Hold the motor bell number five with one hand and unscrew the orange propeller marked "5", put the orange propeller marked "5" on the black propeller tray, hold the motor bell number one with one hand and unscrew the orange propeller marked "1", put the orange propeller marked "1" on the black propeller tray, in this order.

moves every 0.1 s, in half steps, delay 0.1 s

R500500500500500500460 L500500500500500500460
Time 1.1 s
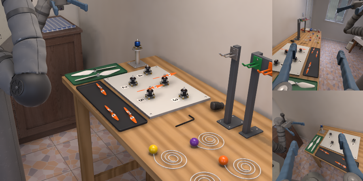C526 R439550551538541583590503457124e432590451 L431586632554512417416498446124e355648668

R507508500500500500460 L509506494502500501460
R516524501501498498460 L522516486505502503460
R533548501503498500500 L548534470511502505500
R553576501504496498460 L574552457516504509500
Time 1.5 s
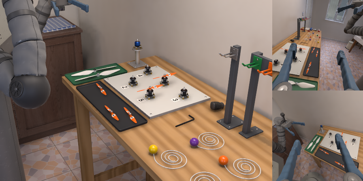C526 R441553552537541583591503458084e430594451 L434588630553515416416498446113e356648669

R569598502507496497460 L596566443522504511460
R579612502505494496460e419628497 L608576437525504513460e563478539
R582618501505494496479e414624504 L611580432527504514460e576476538
R583622500505496496500 L614582431528502515460e588474535
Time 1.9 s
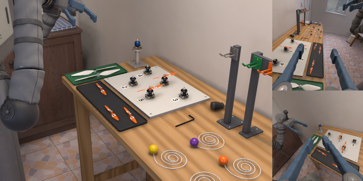C526 R452568552535538586592503461025e419613450 L449598621549527417414499449084e364645675

R585622501505496496500 L614582431528502515460e597472529
R584624503505496496500 L614582431528502515460e606470523
R584622503507496497500 L616582432527504514460e611470512
R584622503507496497500 L616582432528504512460e616468501
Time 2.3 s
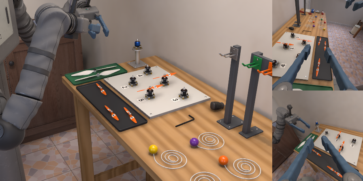C526 R463584552533535588593502464025e410624451 L465609611545541421413499451044e376642678

R585622501507496497500 L617582431528504512460e620468489
R585624501505496496500 L616582432528504512467e622468476
R587622502505496496500 L616582432528504512500e623468464
R585622501505496496500 L614580431527502514500e621466453
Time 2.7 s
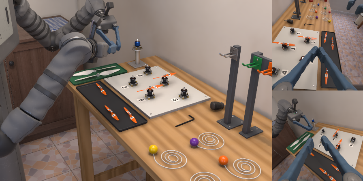C526 R476603552531531590594502467025e402633456 L482622600539555426412500453000e394637677

R584622503505494496500 L614580431527502514500e618464443
R585622501505494496500 L613578433527502514500e615462434
R584622503505496496500 L600570441525504510500e601464436
R585622501505496496500 L582556453521502508500e579468443
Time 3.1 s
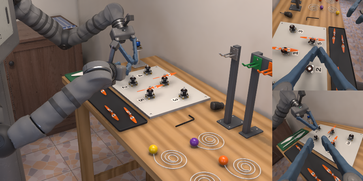C526 R490622553528527592596502470025e401638461 L500634590532567434411499455000e412632669

R583620504505496496500 L555536467515502506500
R581618503505496496500 L530520482
R572602502505496496500
R557584503
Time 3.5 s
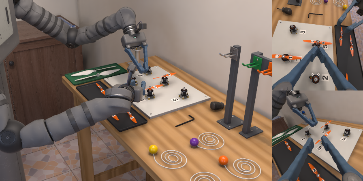C526 R503640553526524594596501473025e406639469 L508640585529573439410500457000e423627662

R539554500
R522530501
hold
hold
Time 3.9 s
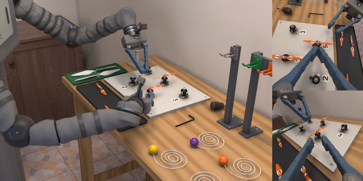C526 R509649553525522594597500475025e411638474 L509640584529574439410500457000e423627661

R501502498500500500500
R500502500
hold
hold
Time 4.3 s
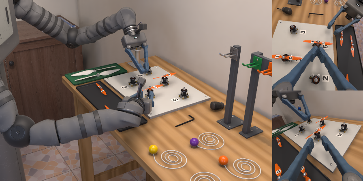C526 R509649553525522594597500474025e411638474 L509640585529574439410500456000e423627661

R500502500
R501512506 L501502498
R501528513 L502502497
R501544523 L503506495
R503552531 L503508492
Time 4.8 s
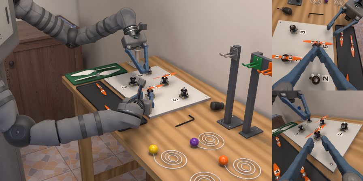C526 R509652554525522594597500475025e411639475 L509641584529574439410500456000e423627661

R506544543 L505512489
R511530554 L505514486e501502496
R515516562 L506516485e503498500
R517508566 L507518483e503496500
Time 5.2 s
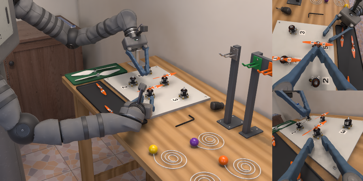C526 R510658562525522594597500475025e413640482 L510643582529574439410500457000e424628660

R517504559 L507520483e502500497
R513504548 L507518483
R509506536 L506516485
R506504526 L504512488
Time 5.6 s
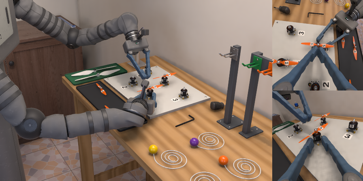C526 R513659569525522594597500475025e415639486 L510645580529574439410500457000e424627660

R506502519 L504510491
R504500512
R503500507
L501502498
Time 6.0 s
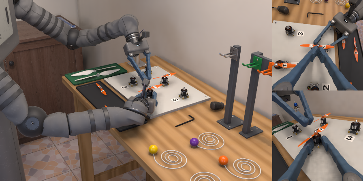C526 R513659572525522594597500474025e417639489 L511647578529574439410500457000e425628658

hold
R503500507500502500490
R503500507500502500490
R503500507500500500490
hold
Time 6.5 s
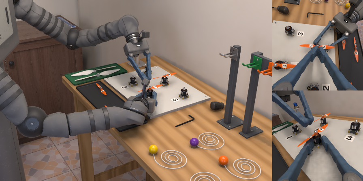C526 R513659572525522594597500474024e416639489 L511647578529574439410500456000e425628658

hold
hold
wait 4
L500516500
L498528499
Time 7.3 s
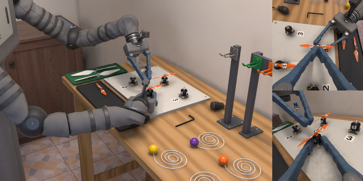C526 R513659572525523594597500475024e417639489 L511647578529574439410500456000e425628658

L484534484
L472528470
L469518461
L477508460e496508492
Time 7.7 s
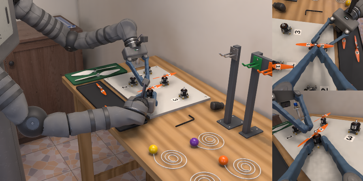C526 R513659572525523594597500475024e417639489 L508651575529574439410500456000e422631657

L488504458e507498493
L501500454e515492486
L513500446
L532500444
